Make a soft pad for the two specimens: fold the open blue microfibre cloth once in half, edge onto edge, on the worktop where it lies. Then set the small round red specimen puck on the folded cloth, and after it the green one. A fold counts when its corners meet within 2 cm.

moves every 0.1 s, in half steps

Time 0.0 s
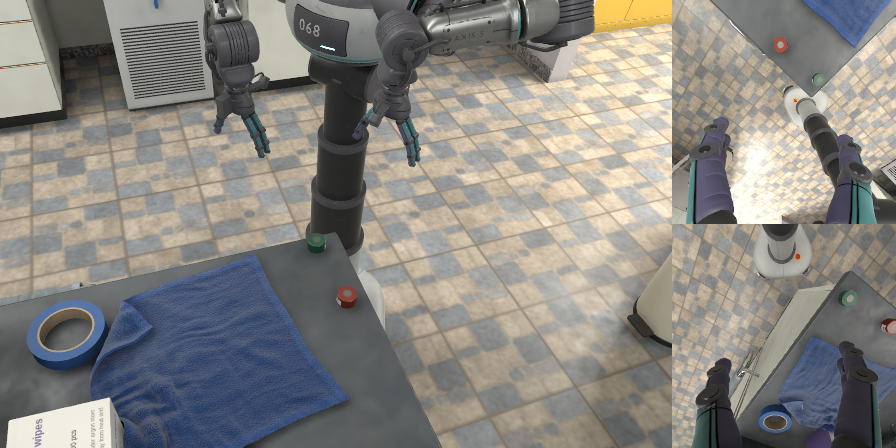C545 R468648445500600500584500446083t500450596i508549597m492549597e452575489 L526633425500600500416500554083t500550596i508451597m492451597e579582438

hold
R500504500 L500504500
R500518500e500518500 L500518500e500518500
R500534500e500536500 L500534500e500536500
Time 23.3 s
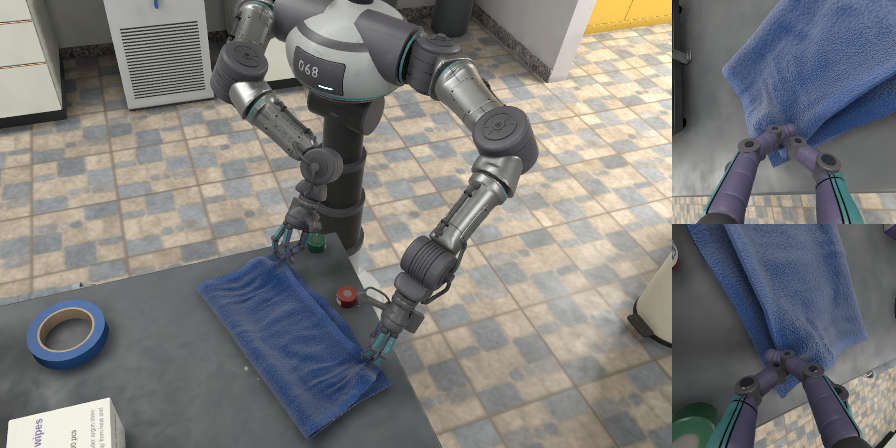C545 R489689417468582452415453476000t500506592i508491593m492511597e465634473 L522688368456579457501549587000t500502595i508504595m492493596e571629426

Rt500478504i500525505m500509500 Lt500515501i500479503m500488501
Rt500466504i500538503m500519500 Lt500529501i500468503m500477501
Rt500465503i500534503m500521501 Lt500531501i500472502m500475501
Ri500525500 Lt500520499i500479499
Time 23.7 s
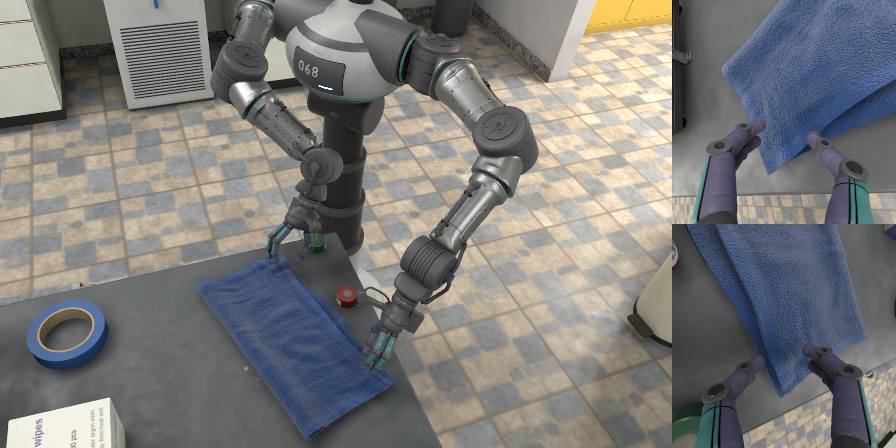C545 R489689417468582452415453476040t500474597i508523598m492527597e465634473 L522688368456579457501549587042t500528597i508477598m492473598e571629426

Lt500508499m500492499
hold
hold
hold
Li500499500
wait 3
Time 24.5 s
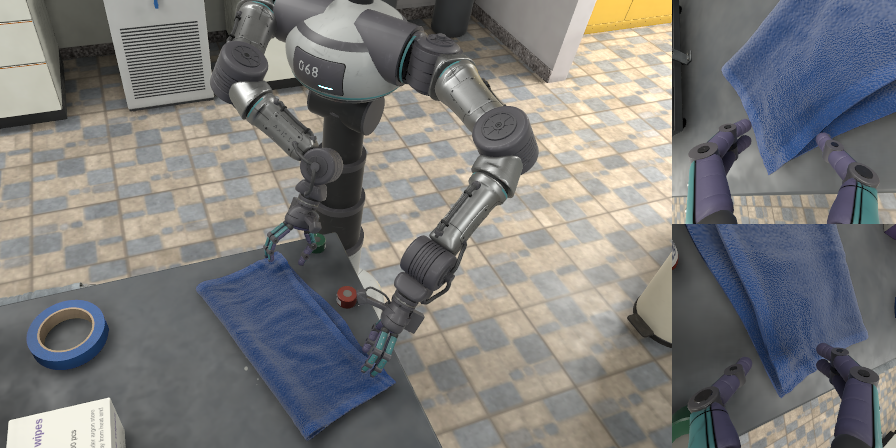C545 R489689417468582452415453476052t500468596i508531597m492532597e465634473 L522688368456579457501549587053t500532596i508469597m492468597e571629426

R497492503 L500492503t500501500i500499500m500499500
R495482506 L499484504503498500500
R488468513 L496472513507492501500
R480458522 L494464522510486501500
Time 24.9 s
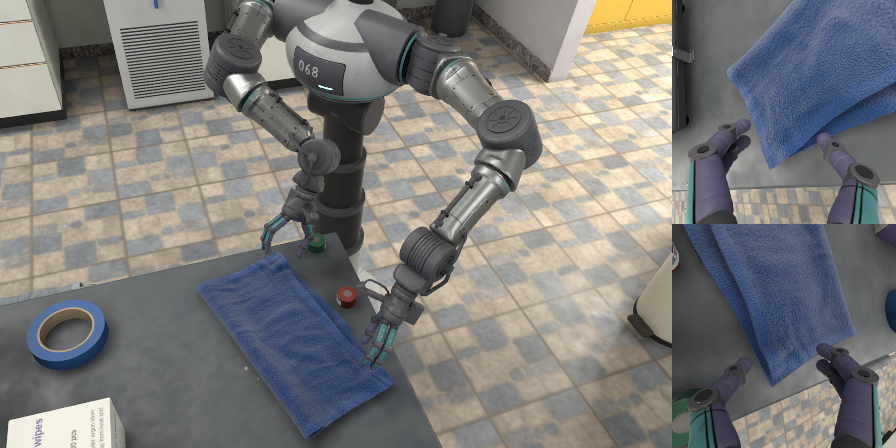C545 R487684419468582452415453476052t500468596i508531597m492532597e462631474 L522684370457580458498546589054t500533596i508468597m492467597e572627426

R469452531 L493466531516480501500
R462454539e443466518 L492472541520476502500e515478508
R458462543 L491484546520474502500e515484508
R456472546 L491494549521472503500e506482505
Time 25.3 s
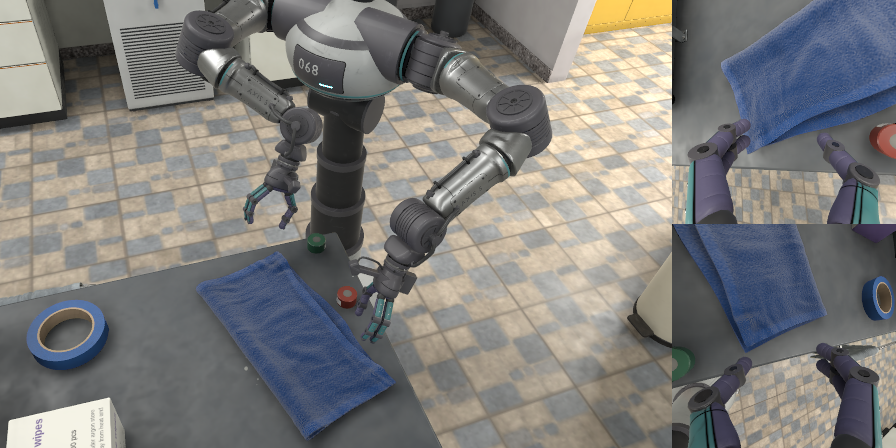C545 R478675427468582452415453476052t500468596i508531597m492532597e450623477 L520680378464585462481533592054t500533596i508468597m492467597e574621428

R454476548 L490502550521472503500e502484504
R453476549 L490502550521472503500e499488501
R453476549 L490502550523472502500e503492503
R453478549 L488504552523472502500
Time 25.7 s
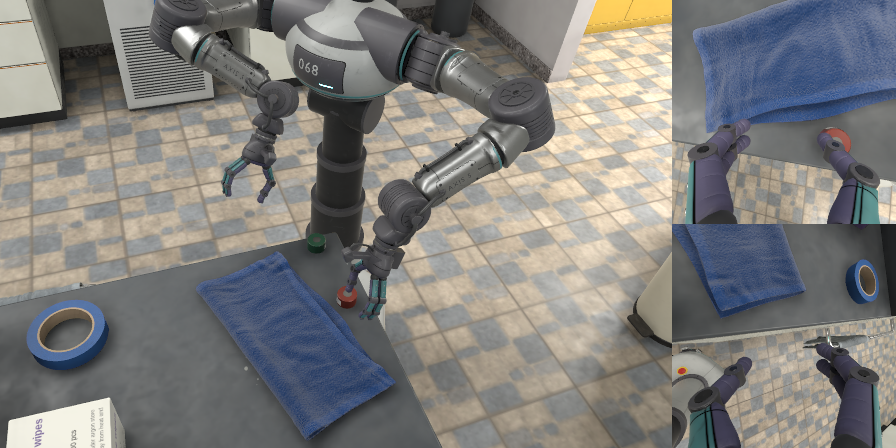C545 R468670438468582452415453476052t500468596i508531597m492532597e438618485 L518680389469590470461517590054t500533596i508468597m492467597e575618429

R454478548 L488504552523472505500
R457478545 L490502547521474503500
R462480539 L492502541519476503500
R469484531 L493502534514480502500
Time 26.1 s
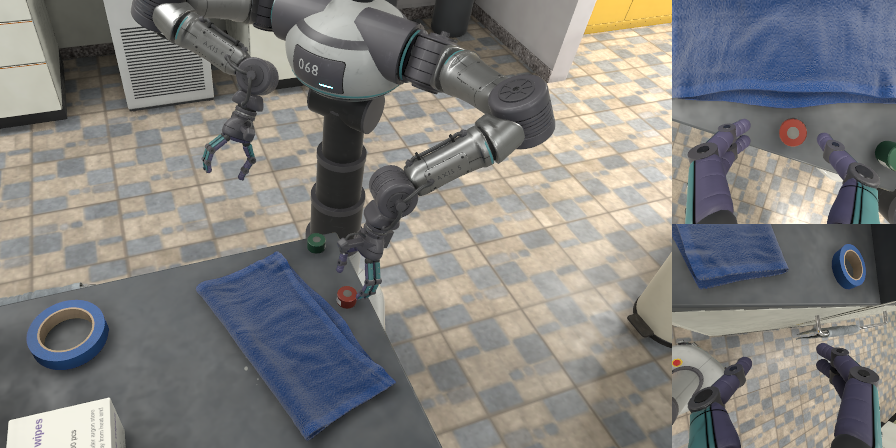C545 R459666447468582452415453476052t500468596i508531597m492532597e429614495 L516681399472593477444503583054t500533596i508468597m492467597e574617429

R480490522 L497502521510488501500
R489494512 L498500511506494500500
R496498504
hold
hold
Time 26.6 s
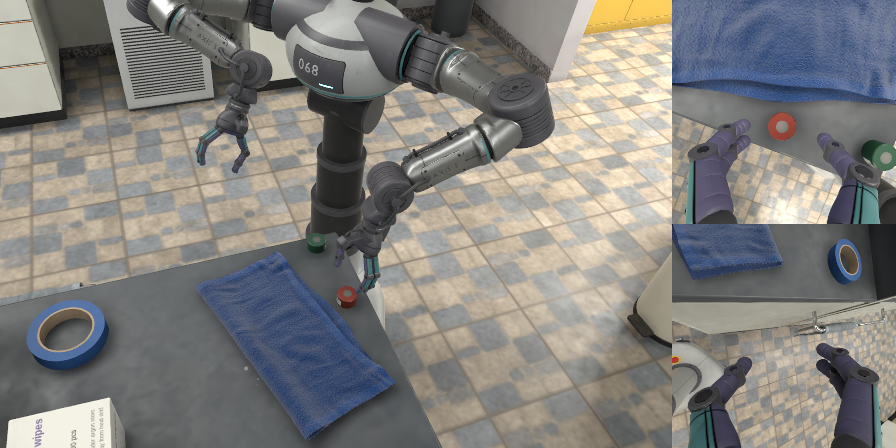C545 R457665449468582452415453476052t500468596i508531597m492532597e427613499 L516681402473594480441500580054t500533596i508468597m492467597e574617429

L500504500t500498500i500502500m500502500
L500510500
L500522500t500491500i500507500m500506500
L499534499500500503500t500498500i500502500m500503500
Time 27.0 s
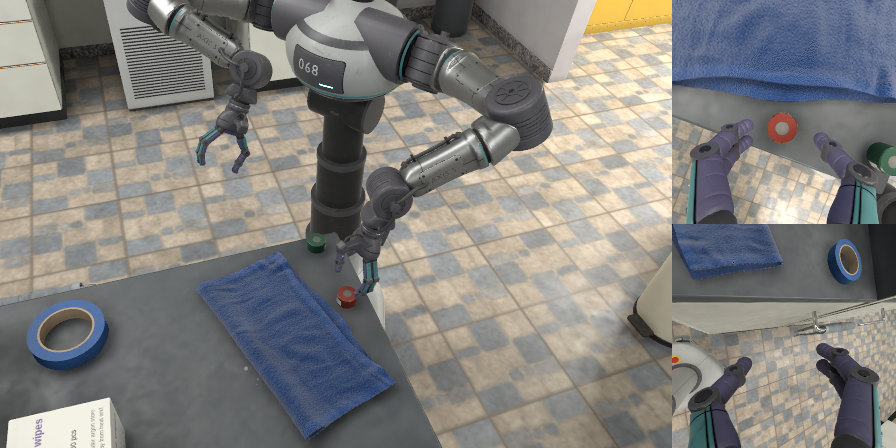C545 R457665449468582452415453476052t500468596i508531597m492532597e427613499 L515685401473594480441500580046t500528596i508471597m492471597e573618428

L499538499t500495500i500505500m500505500
L500536500t500503500i500499500m500499500
L500530500t500502500m500499500
L500524500
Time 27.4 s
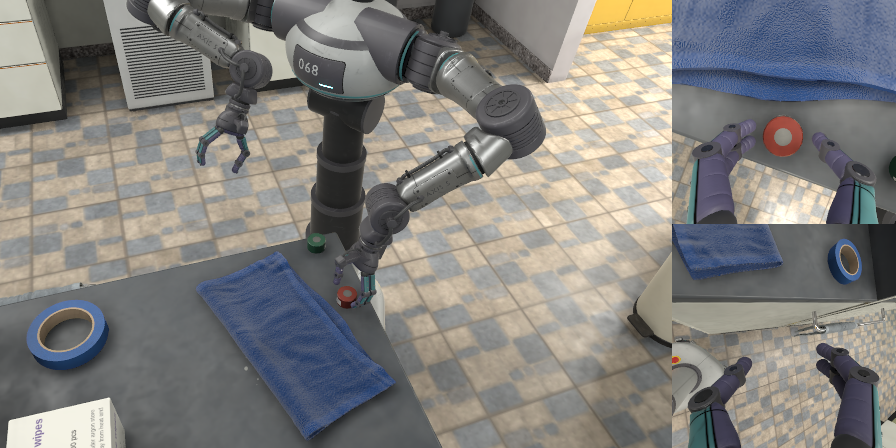C545 R457665449468582452415453476052t500468596i508531597m492532597e427613499 L515692401472594480441500580047t500529596i508472597m492471597e571620427

L500514500
L500508500
hold
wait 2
Lt500497500i500504500m500504500
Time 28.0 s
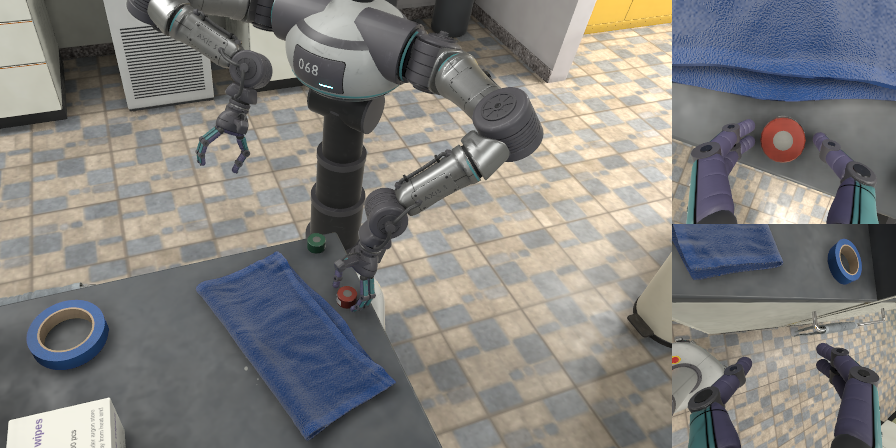C545 R457665449468582452415453476052t500468596i508531597m492532597e427613499 L515694401472594480441500580047t500530596i508471597m492471597e570621426

L503498500499500499500t500493500i500507500m500507500
Lt500490500i500510500m500510500
Lt500489500i500511500m500511500
Lt500497500i500502500m500502500
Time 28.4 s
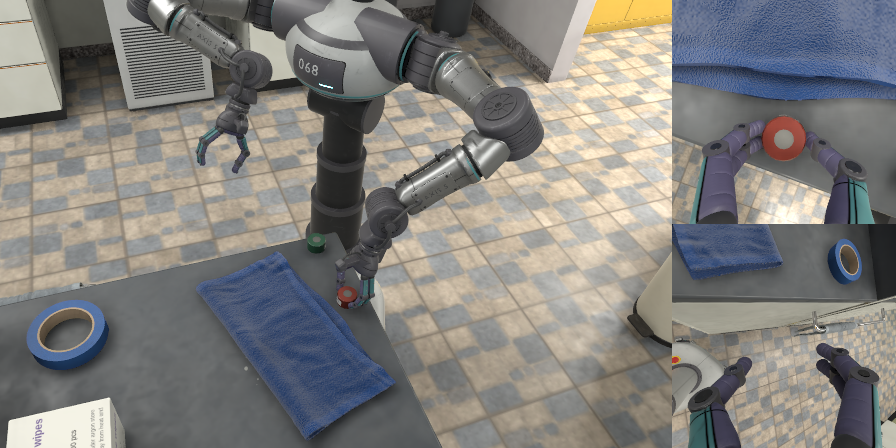C545 R457665449468582452415453476052t500468596i508531597m492532597e427613499 L516694401472594479441500580030t500521596i508480597m492480597e570621426

Lt500493498i500506499m500505499
Lt500486495i500510497m500510497
Lt500483494i500513496m500513496
hold
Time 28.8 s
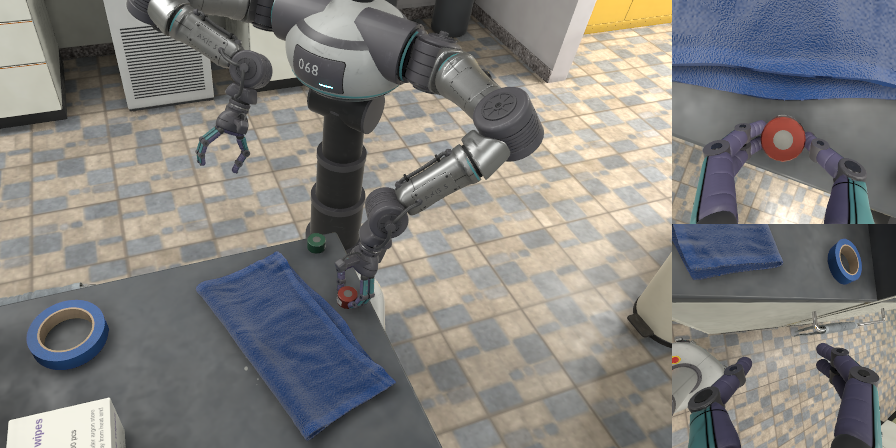C545 R457665449468582452415453476052t500468596i508531597m492532597e427613499 L516694401472594479441500580028t500520596i508481596m492481596e570621426

Lt500484494i500514496m500514496
L500498500
L500492500
L500484500
L497468497
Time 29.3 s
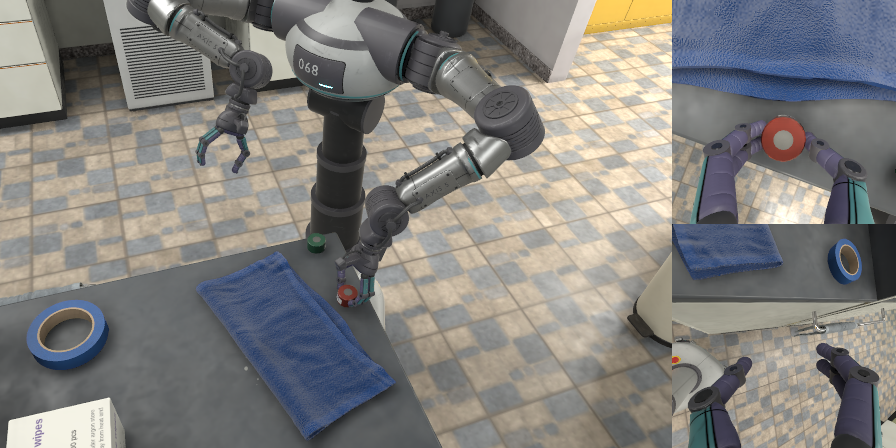C545 R457665449468582452415453476052t500468596i508531597m492532597e427613499 L516692401472594479441500580027t500519596i508481596m492481596e570621426

L492454490
L482450473
L472456453e471490493
L461472433501498499500e451506485
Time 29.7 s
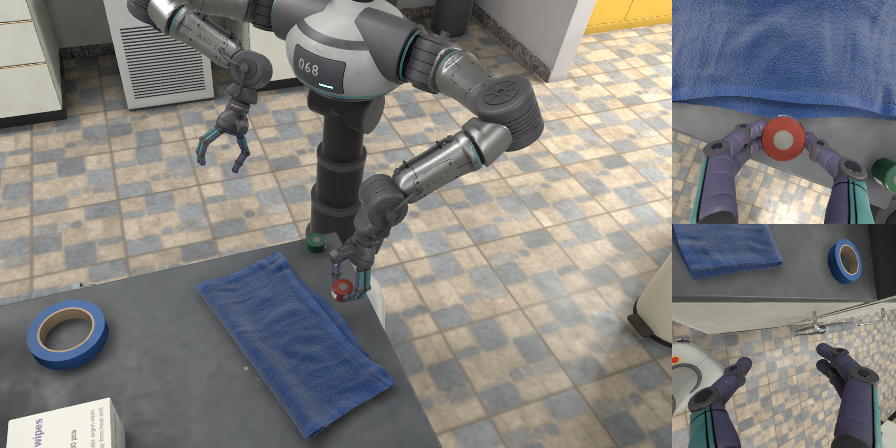C545 R457665449468582452415453476052t500468596i508531597m492532597e427613499 L512682395472594479441500580027t500519596i508481596m492481596e568617426

L454486420
L451498420500500500500
L454506426
L464516441
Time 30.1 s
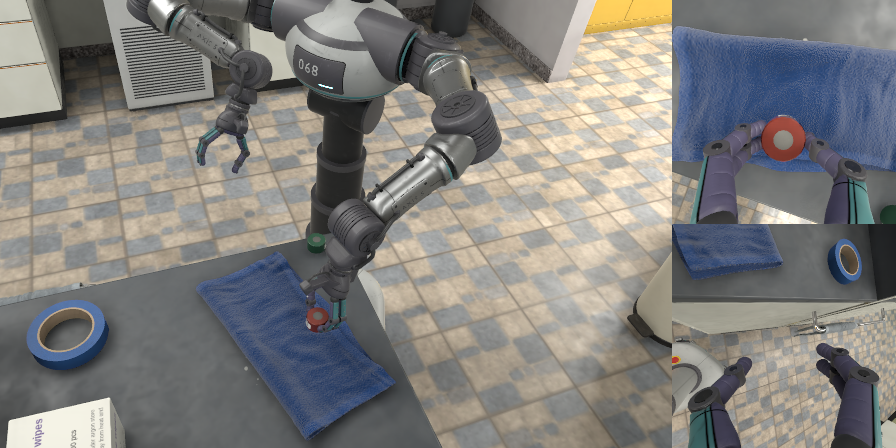C545 R457665449468582452415453476052t500468596i508531597m492532597e427613499 L502682378473594480440500580027t500519595i508481596m492481596e552623423

L477528460
L490534478
L498534490
L500528497
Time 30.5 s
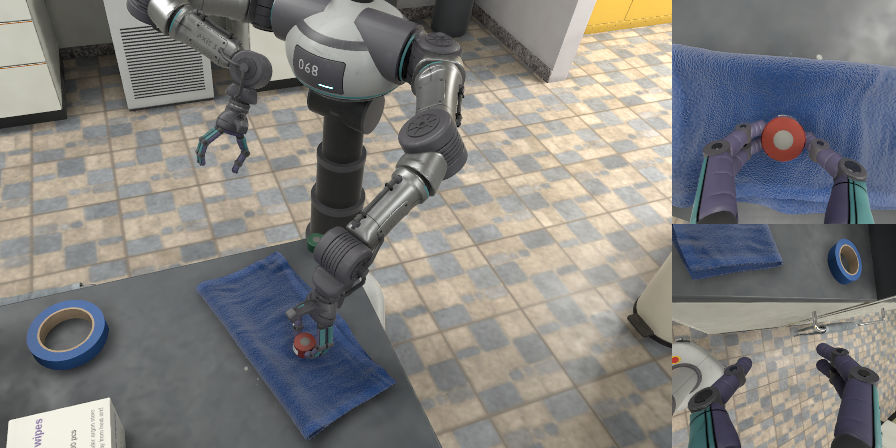C545 R457665449468582452415453476052t500468596i508531597m492532597e427613499 L498689373473594480440500580027t500519595i508481596m492481596e543631423

L500520500
L500510500
L501504499
hold
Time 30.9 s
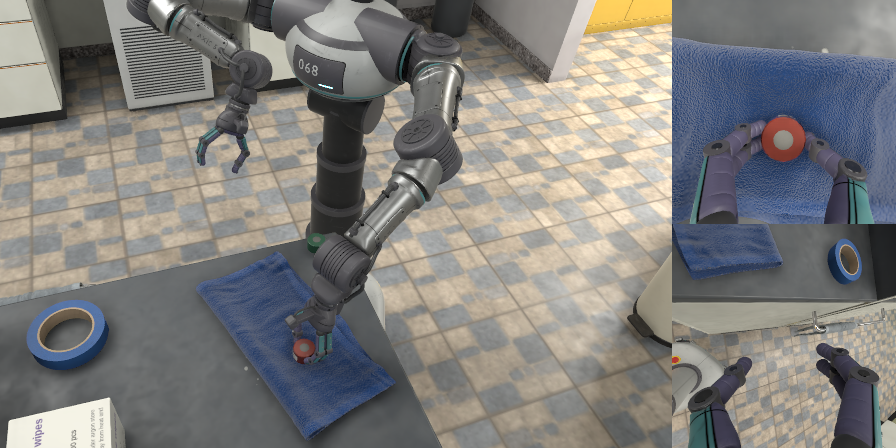C545 R457665449468582452415453476052t500468596i508531597m492532597e427613499 L498692373473594479440500580027t500519595i508481596m492481596e542633423

hold
hold
L500498503501500501500t500492498i500507499m500507499
Lt500501500i500501500m500501500
Li500499500m500499500
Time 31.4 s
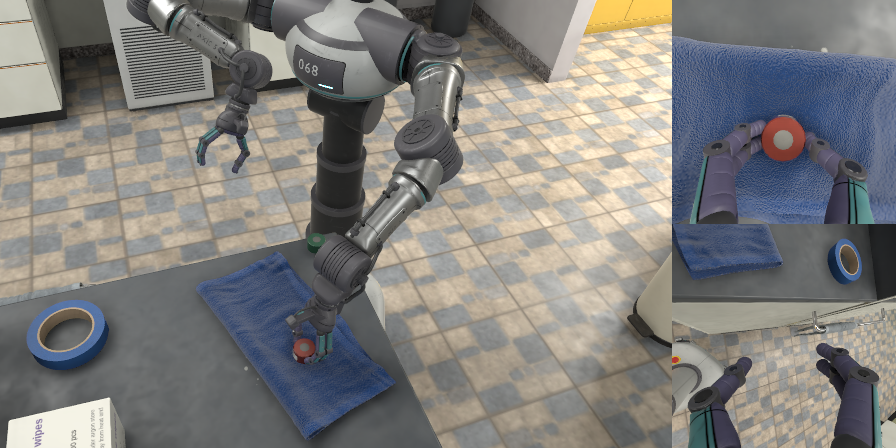C545 R457665449468582452415453476052t500468596i508531597m492532597e427613499 L498692373472594480440499580029t500520596i508481597m492480597e542633423

hold
Lt500500499i500499500m500499500
Lt500501500i500499500m500499500
Lt500505500i500495500m500495500
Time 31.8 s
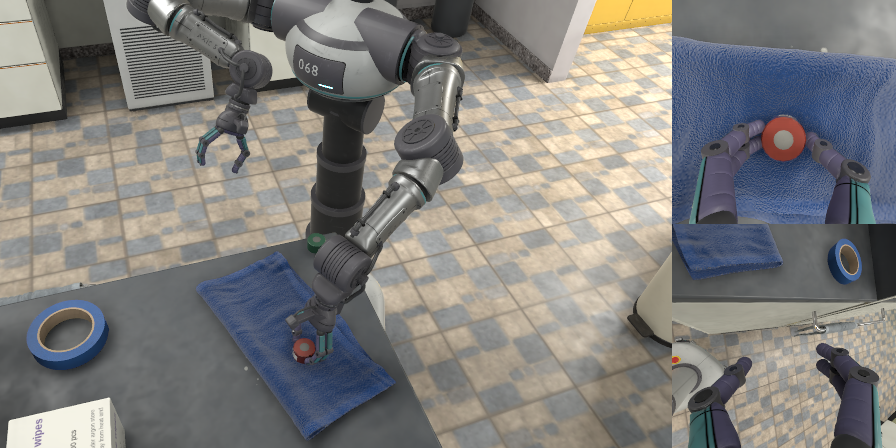C545 R457665449468582452415453476052t500468596i508531597m492532597e427613499 L498691373472594480440499580032t500522595i508479597m492479597e542633423

Lt500508500i500492500m500492500
Lt500510500i500489500m500489500
Lm500492500
hold
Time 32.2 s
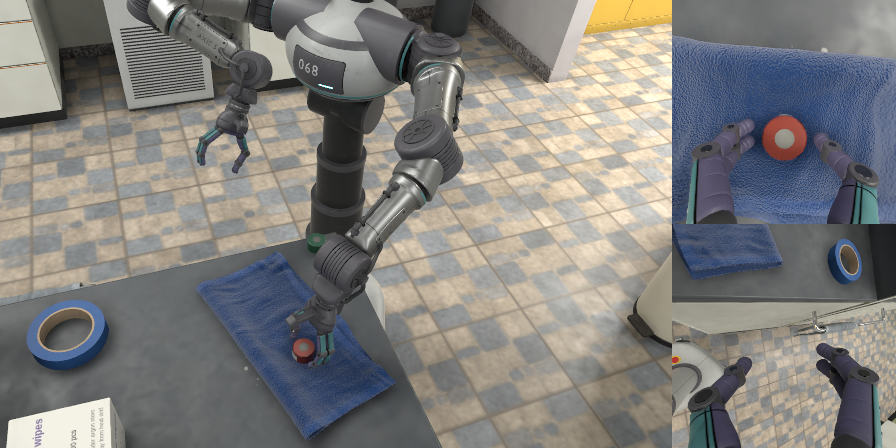C545 R457665449468582452415453476052t500468596i508531597m492532597e427613499 L498692373472594480440499580051t500531596i508470597m492470597e542633423

hold
L500492503
L500484508
L501470517
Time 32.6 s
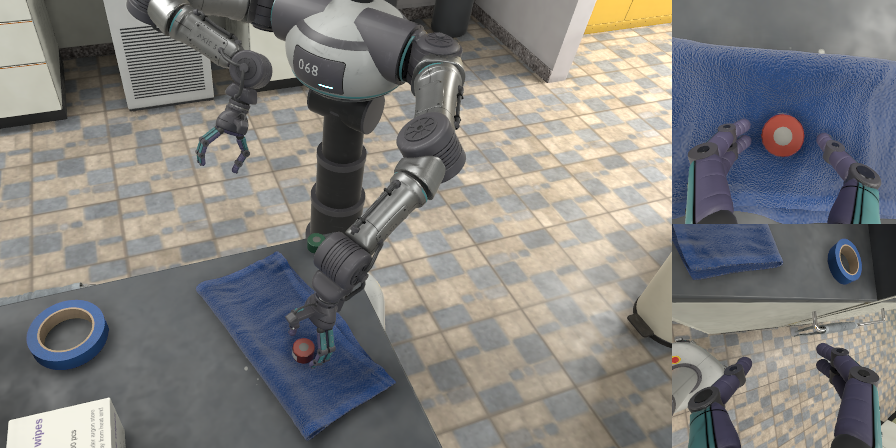C545 R457665449468582452415453476052t500468596i508531597m492532597e427613499 L498690373472594480440499580054t500533596i508468597m492468597e543631423

L503456530
L504452552e550446502
L506460573e556444507
L506476592500502500500e550450510
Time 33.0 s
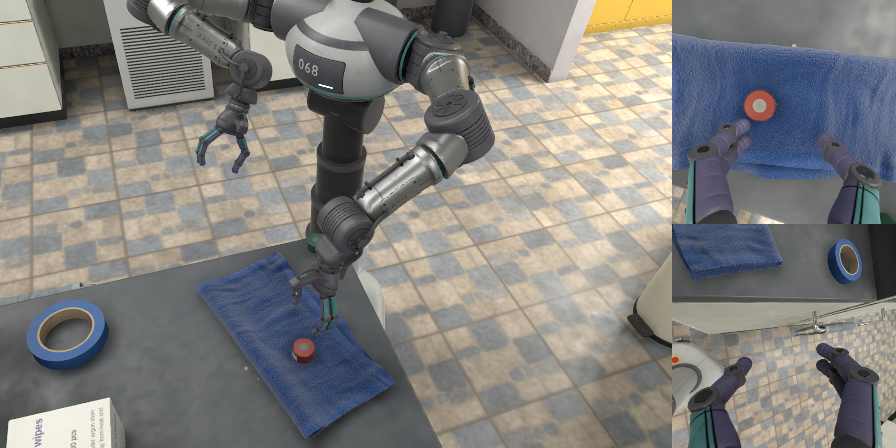C545 R457665449468582452415453476052t500468596i508531597m492532597e427613499 L499681384472594480440500580054t500533596i508468597m492468597e553620423

L507492606500502500500e540458512
L507500612e529464513
L509504616e519470512
L509506616e510478509
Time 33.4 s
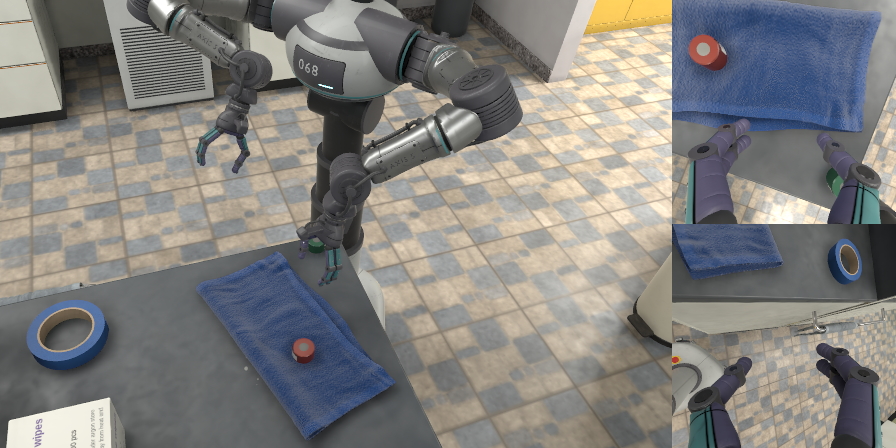C545 R457665449468582452415453476052t500468596i508531597m492532597e427613499 L501680407472594479441500581054t500533596i508468597m492468597e560612426

L507506612e502486504
L506504597e493494502
L504502579500500500500
L504502552
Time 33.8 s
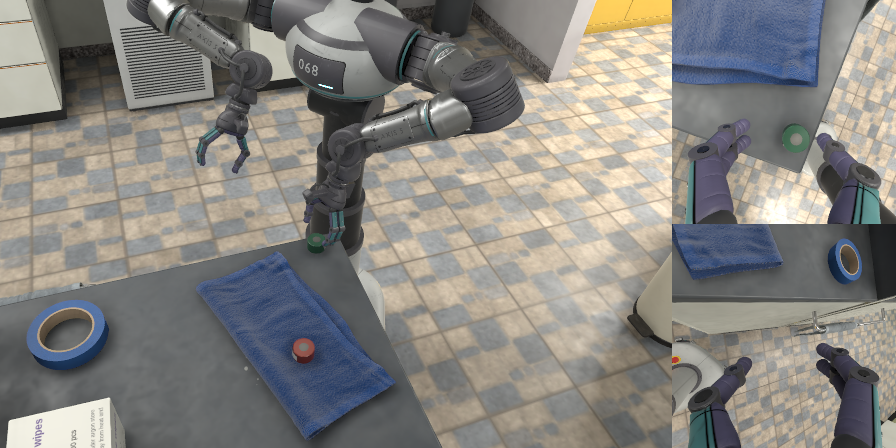C545 R457665449468582452415453476052t500468596i508531597m492532597e427613499 L502681426472594480441500581054t500533596i508468597m492468597e559610427

L503502530
L502502513
hold
hold
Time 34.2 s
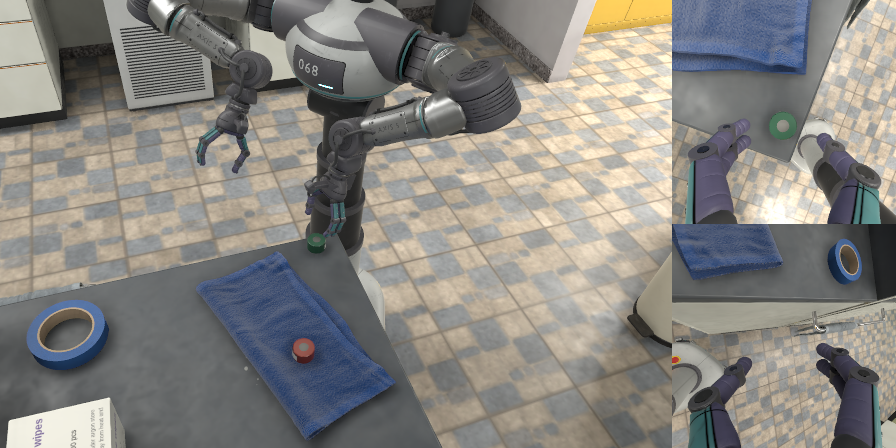C545 R457665449468582452415453476052t500468596i508531597m492532597e427613499 L502681432472594479441500581054t500533596i508468597m492468597e558610426

L499504501t500498500i500501500m500502500
L499510501t500497500
L499522499t500491500i500506500m500506500
L499532499t500498500i500503500m500502500e497532489
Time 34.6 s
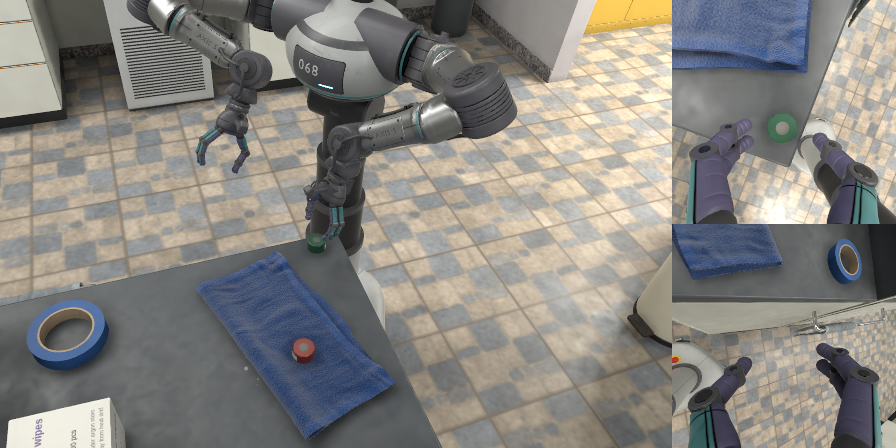C545 R457665449468582452415453476052t500468596i508531597m492532597e427613499 L502685432472594480441500581046t500528596i508470597m492471597e557611426

L499536499501500499500t500496500i500504500m500504500e501544487
L499536499t500503500i500499500m500499500e498546490
L499530499i500499500e498534493
L500524500i500499500e501528496
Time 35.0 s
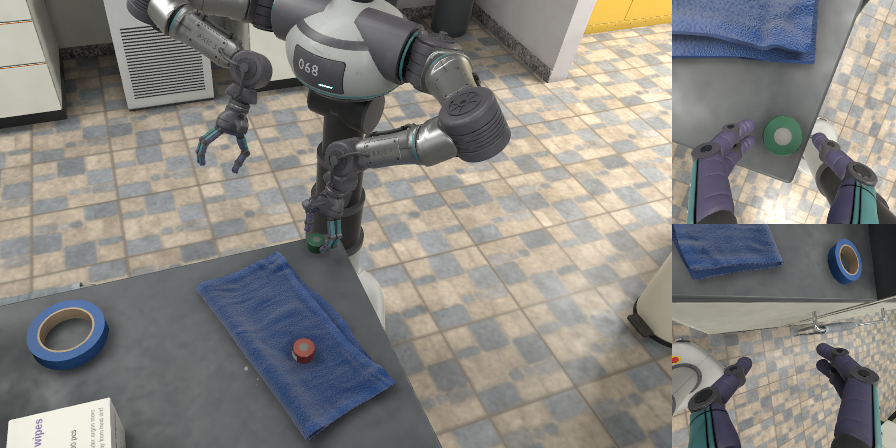C545 R457665449468582452415453476052t500468596i508531597m492532597e427613499 L502692432473594480441500581047t500529596i508471597m492471597e556620423

L500514500e506522497
L500506500500498500500e504516498
L500502500
hold
